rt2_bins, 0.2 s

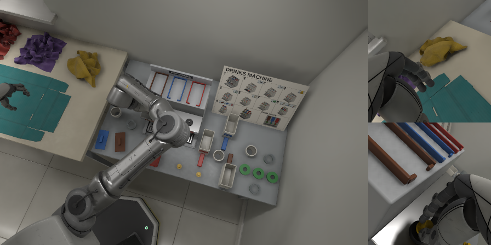R 325 -642 184, 0 -5 -100, -64 -77 4, 7, tips 17 39 134, 26 61 136, 7 62 134, -12 46 60. L 715 -174 270, 0 0 -100, -47 88 0, 67, tips 12 -9 134, 26 -92 136, 7 -93 135, -11 -44 71. Base. Camera -123 -491 1271, 26 -20 -94, -62 -78 0

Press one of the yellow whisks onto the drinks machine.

0 128 128 128 128 128 128 255 127 128 128 128 128 128 128 128 128 128 128 128 128 128 128 128 128 128 91 128 128 128 128 128 128 128 128 128 128 128 128 128 128 128
